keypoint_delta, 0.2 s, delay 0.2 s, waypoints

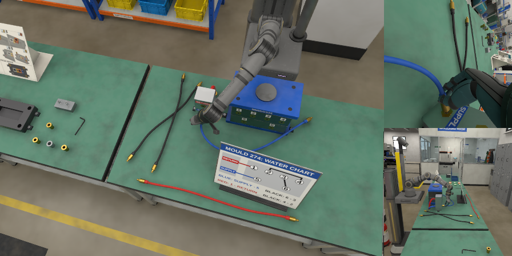R -38 1218 576, 25 89 39, -96 27 -1, 7, tips 14 27 104, 19 48 107, 4 47 105. Base. Camera 1268, -6 91 41, 100 7 0

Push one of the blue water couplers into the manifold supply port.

R500501505493501500507497501t503532484i496474487m500489494 B500500499
